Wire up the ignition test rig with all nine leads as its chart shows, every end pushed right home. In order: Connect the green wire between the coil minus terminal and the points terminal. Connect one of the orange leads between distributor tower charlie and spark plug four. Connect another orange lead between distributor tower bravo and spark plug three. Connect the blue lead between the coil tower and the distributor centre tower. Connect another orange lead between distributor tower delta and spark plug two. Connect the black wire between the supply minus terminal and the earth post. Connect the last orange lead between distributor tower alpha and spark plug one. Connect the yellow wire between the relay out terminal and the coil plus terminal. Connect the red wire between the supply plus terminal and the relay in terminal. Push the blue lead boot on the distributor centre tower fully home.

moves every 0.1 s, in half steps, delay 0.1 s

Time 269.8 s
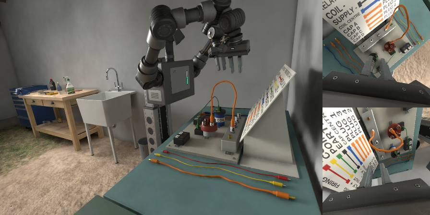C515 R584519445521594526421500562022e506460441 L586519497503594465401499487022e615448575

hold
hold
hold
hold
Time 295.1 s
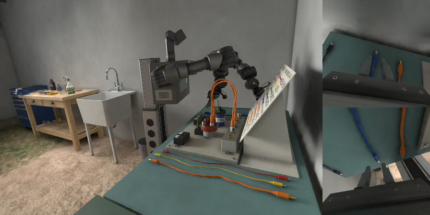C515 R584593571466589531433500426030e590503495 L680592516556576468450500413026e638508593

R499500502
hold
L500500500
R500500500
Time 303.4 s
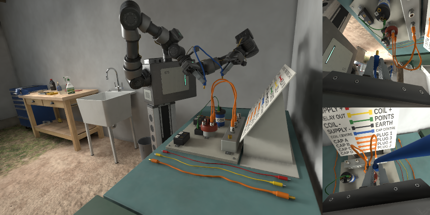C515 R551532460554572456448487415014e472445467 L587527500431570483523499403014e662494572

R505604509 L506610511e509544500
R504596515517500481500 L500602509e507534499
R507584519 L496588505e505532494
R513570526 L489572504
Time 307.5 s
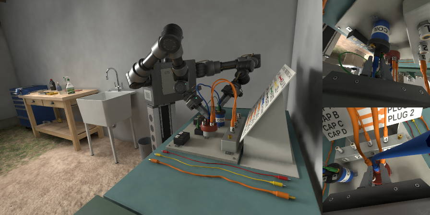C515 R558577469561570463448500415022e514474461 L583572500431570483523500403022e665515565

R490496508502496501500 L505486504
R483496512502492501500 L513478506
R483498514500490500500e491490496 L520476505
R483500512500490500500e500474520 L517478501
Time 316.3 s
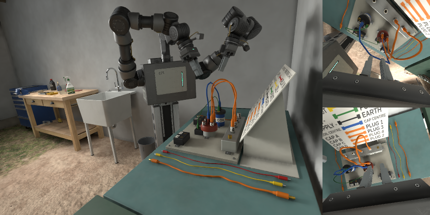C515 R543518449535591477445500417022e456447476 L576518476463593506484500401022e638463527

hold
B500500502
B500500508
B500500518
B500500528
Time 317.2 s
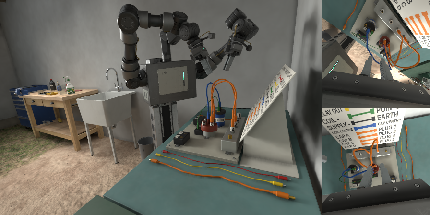C515 R559518454538591482456500410022e467447471 L588518486462593501498500400022e642463542

B500500567
R501498503 B500500572
B500500577
L501500503 B500500580
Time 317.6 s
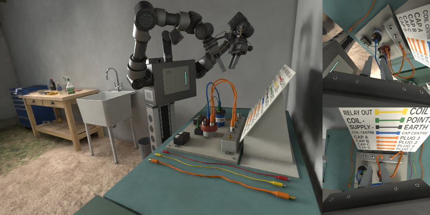C515 R580518468541591490476500403022e486447465 L602518505463593493518500402022e644463569

B500500581
B500500582
B500500582
R500500500 B500500580
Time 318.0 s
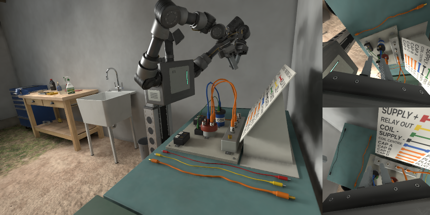C515 R602518489542591500500500400022e511447463 L614519530465593484541500409022e639464602

B500500578
B500500575
B500500569
B500500563
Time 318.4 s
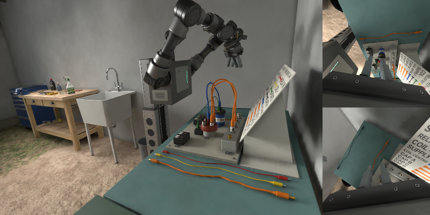C515 R618518513541591510523500403022e535447467 L620519556470592477561500421022e627464632

L499498497 B500500557
R497500497 B500500549
L499500497 B500500540
B500500531
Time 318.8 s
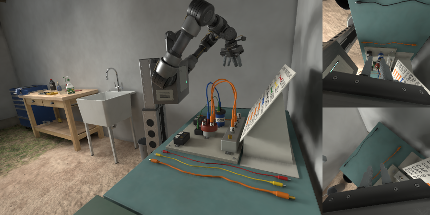C515 R624518531539591516538500408022e552447474 L620518574474592472573500432022e614464652

B500500522
B500500513
R499500497 L500500496
hold
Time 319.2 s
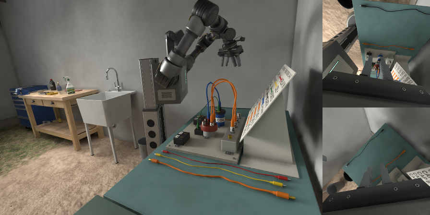C515 R626518538538591518544500410022e558447477 L619518581476593471577500436022e608464659

hold
L500498500
hold
hold
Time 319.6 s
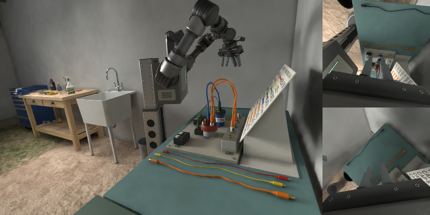C515 R626518538538591519543500410022e558447477 L619518580476593471577500436022e608463659

hold
hold
R529500476502516496504 L467502491499518502504
R561502453501530492500 L432506485499538502500
R583510434502540490500 L409516478499552502500
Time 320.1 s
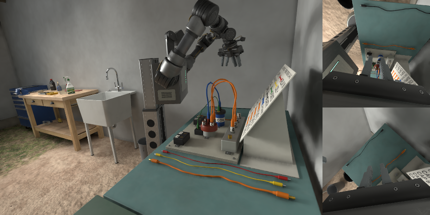C515 R628518537539590517540500408023e559447477 L617518580474592472574500433022e608463659

R587520425503542488500 L401526470498556504500
R586536423501544487500 L399542465498556504500
R581550425501542487500e540532505 L404556461498556504500e532510440
R569564430499540488500 L412572456498556504500e536512420
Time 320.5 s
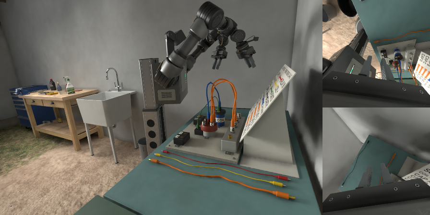C515 R645522522549587506512500401026e565452476 L598524574464592483544500410026e611464652

R556578435499538488500 L423584452498556505500e539520399
R542592442499538488500 L435596450499554506500
R533600447499536488500 L446604449500552504500
R520606456498534490500 L460610453498550504500
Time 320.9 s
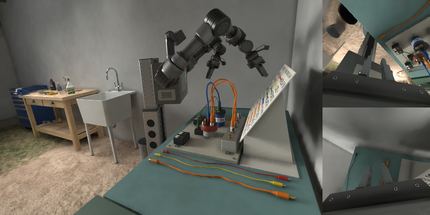C515 R657538509555583491484500401026e574461477 L582540565458591498506500400026e619468632

R510612463495534491500 L468616455498550504500
R502618468495532491500e556582508 L478620461499550502500e510554368
R498620471495530491500 L486620467499546502500e499556377
R496618476497524492500 L491618476499540502500
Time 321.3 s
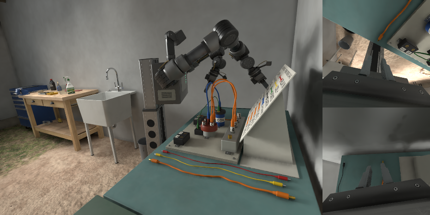C515 R661560501556579476462500408026e584475479 L575563555458590513471500404026e624478605

R499606482496520494500e540588509 L491608485500532500500
R501592489497514497500e533588500 L488590497500520500500
R503580493499508497500 L483572503498512499500
R507558494 L479550508498506499500
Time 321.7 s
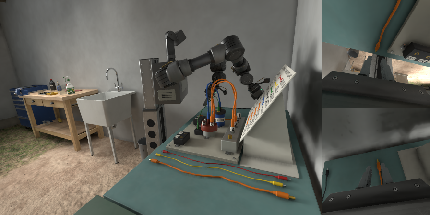C515 R660583497555576467448500414026e593493481 L573585552460589523449500414026e624491586

R508540497 L478532510
R505522498 L482518510
R502514501500500500500e503518497 L489510506
R502506501e503520493
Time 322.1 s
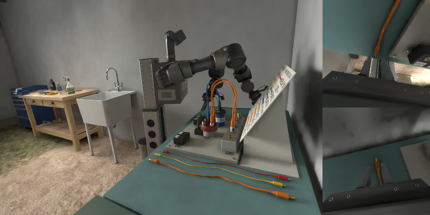C515 R662592496555576466447500415026e595501481 L569593553461589524447500415026e624497583

Re501518492
R501502498 L500500500
hold
hold
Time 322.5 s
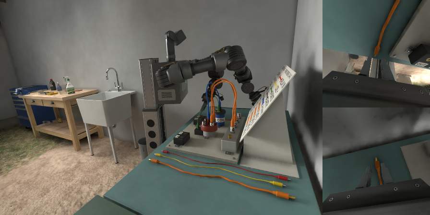C515 R662593496555576466447500415026e596504480 L569594554461589524447500415026e624498583

hold
R510516493497500497500 L494516504510500516500
R520532485494500493500 L488534508521500531500
R523546484493500490500e506554496 L488542508525500538500
R521544488495500491500e504558491 L490538507521500531500
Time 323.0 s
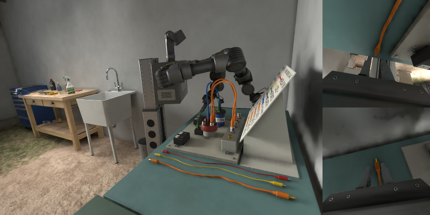C515 R664596495557574464447500415026e596507480 L567597555452583530447500415026e626504582

R510540492e505550494 L493534506513500519500
R504528495 L495530502505500509500
R498522499 L497522501
R499516502498498499474 L499516502500500500474
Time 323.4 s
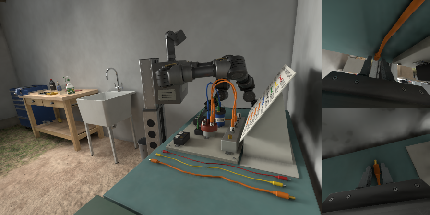C515 R667604493560571463447500415026e597516479 L566604555440571537447500415026e626515579

hold
R500502500500500500500
hold
hold
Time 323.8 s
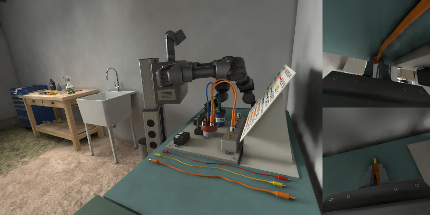C515 R667606493560571463448500415015e597518480 L566606556440571537447500415014e625516578

hold
hold
hold
R491462500505504509500 L509468500496502494500
R479420502510510516500 L518434499491506487500
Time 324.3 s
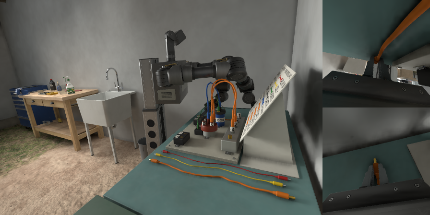C515 R666606493560571463447500415014e597518479 L566606556440571537447500415014e625516578

R468390507516514523500 L527408499485510480500e492390523
R457384513521518527500e481402494 L533402500483514475500
R450380517527522532500e475386506 L546400497478516470500
R444382523532524536500e468378518 L553402495475518469500
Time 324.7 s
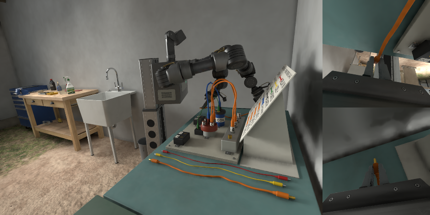C515 R660584494544584467439501421014e595503476 L572587555455583533440500420014e624497583

R439384527534526537500e464390517 L558402493473518468500
R437384533534528535500e462404516 L560400494473520468500
R435384536537530534500e458412514 L562400493470520469500
R433384540540530533500e456418511 L567400493468520470500
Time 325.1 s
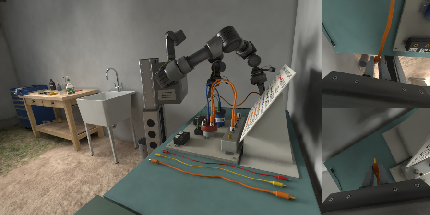C515 R648561500517597483425501434014e587480479 L584567554479596520430500429014e617472593

R434388543541532530500e455432497 L571402495468520470500
R434392544540532527500e455444484 L574402496465520471500
R432398544542534524500e453456463 L578402498464522473500
R434404544543536522500e455472440 L580406503463522474500
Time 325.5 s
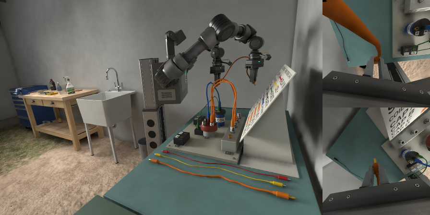C515 R634539508496600509412501453014e578466478 L599546553501600497420499440014e608455612

R434416544545538518500e453488410 L583410507463522474500
R435428541544538515500e454512389 L584418510462522476500
R434444534543540511500e458542371 L582428513463522481500
R437458528541542507500e460570365 L582438518462522483500
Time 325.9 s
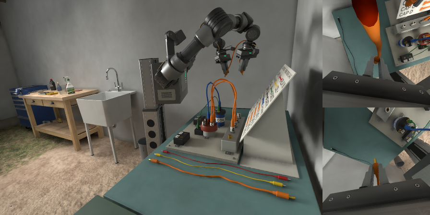C515 R621523517492592539402501478014e569463462 L616528555516594469411500454014e605452636

R442470522538544504500e462590371 L580450521462522483500
R448480518537546501500e459590387 L573462522463522485500
R457486511531544499500e456574409 L563474522466520489500
R464490506525538498500 L550484521471518491500
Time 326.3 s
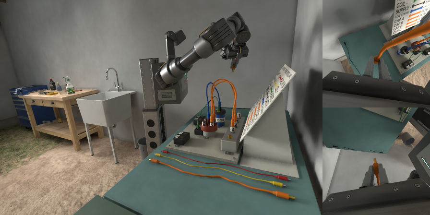C515 R610518521507578562401501510014e561479437 L632518560518580443405499468014e607462659

R477494503519528498500 L531492514479514493500
R487498500512518499500 L520494509486508496500
R494498499506508501500 L510498502495504498500
hold
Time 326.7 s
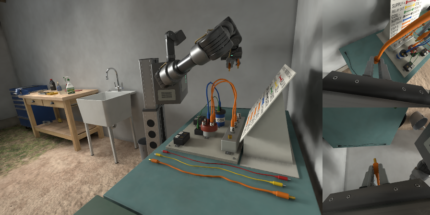C515 R606517521520571568404500528014e555487426 L638517562516571432403500477014e608473670

L498502499500500500500
hold
hold
hold
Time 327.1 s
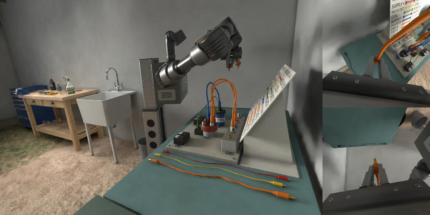C515 R605517521520571568404499528014e554487426 L638517562516571431403500477014e608473671

hold
B500500494
B500500484
B500500472
R497500497501502498500 L500498496 B500500461
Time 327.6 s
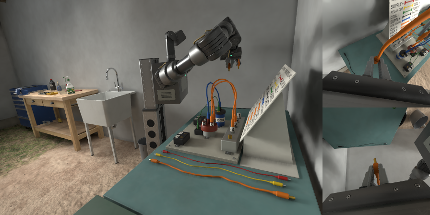C515 R605517520521571568405499530014e552487425 L638517560515571431402500479014e610474669

B500500450
B500500442
R499500497 L497500497 B500500435
B500500428
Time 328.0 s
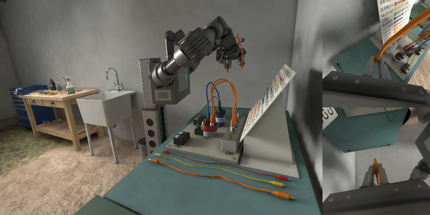C515 R597517506531570564410500544014e531488420 L636517541505571430400500493014e624473653

B500500423
B500500422
B500500422
B500500422
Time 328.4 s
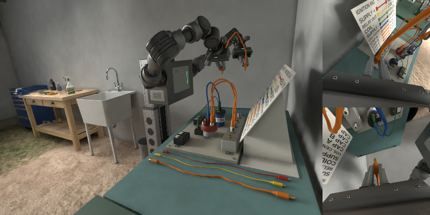C515 R581517487545570555422500563014e498488418 L627517513489571430401500515014e640473624

B500500424
B500500430
B500500436
B500500443
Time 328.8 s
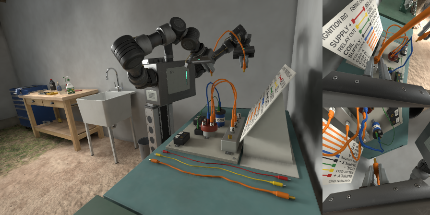C515 R562517472556570544438500579014e465488424 L612517487474571435407500537014e650473593

B500500453
B500500462
L504500502 B500500474
B500500485
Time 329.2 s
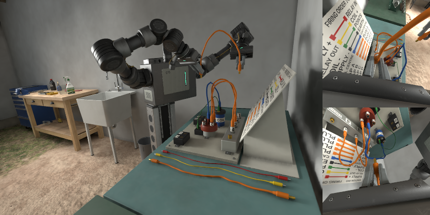C515 R547517465562570535450500587014e444488431 L599517472465571439413500550014e652473572

R504500502 L503500503
hold
hold
hold
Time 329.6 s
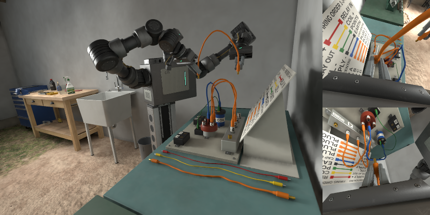C515 R545517464563570534453500588014e441488433 L597517470463571440415500552014e652473568

hold
R498538499 L500540500
R500578500 L499580502
R502600501 L502604501
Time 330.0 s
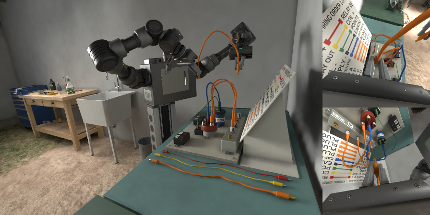C515 R545519464563570534453500588014e441489432 L597519471463571440415500552014e653475568

R503602499 L501610498e522550481
R500602500 L500616500e521554479
R497598501 L499614502e520562476
R499596502 L499612502e519562478
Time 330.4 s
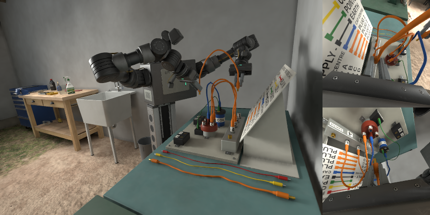C515 R546540464562570534453500588014e441501428 L597542470463571440415500552014e658485564

R504588502499500502500 L502602501e515558481
R509578504 L502584501e512550483
R510568507 L501566503e509542489
R514558508 L499546502e506530492
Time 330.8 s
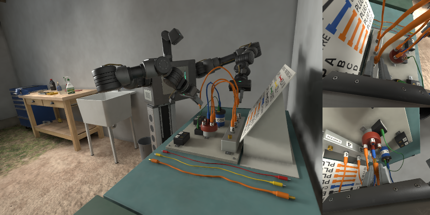C515 R546558465562571534452499588014e443512426 L597563470463571440415500552014e661497559

R516548509 L499532502e504522495
R516536509 L499520502e502512496
R512528508 L500514500
R508520506 L500508500
